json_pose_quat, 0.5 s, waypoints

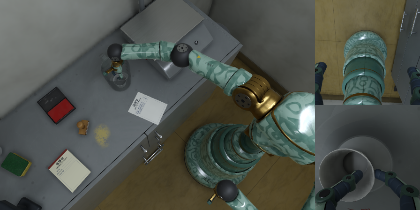R 271 -627 54, 19 0 -98, 7 -100 1, 11, tips 0 -10 96, 0 11 97. L 303 -5 26, 0 0 -100, 0 -100 0, 83, tips 0 50 96, 0 -49 97. Camera 447 -188 1015, -21 -22 -95, -72 69 0
{"right": {"position": [0.271, -0.627, 0.054], "rotation": [0.003, 0.995, 0.034, 0.095], "gripper": 0.011, "thumb": [0.000, -0.010, 0.096], "index": [0.000, 0.011, 0.097]}, "left": {"position": [0.303, -0.005, 0.026], "rotation": [0.001, -1.000, 0.000, 0.001], "gripper": 0.083, "thumb": [0.000, 0.050, 0.096], "index": [0.000, -0.049, 0.097]}}

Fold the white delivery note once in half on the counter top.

{"right": {"position": [0.271, -0.626, 0.069], "thumb": [0.000, -0.011, 0.096]}, "left": {"rotation": [0.000, -1.000, 0.000, 0.001]}}
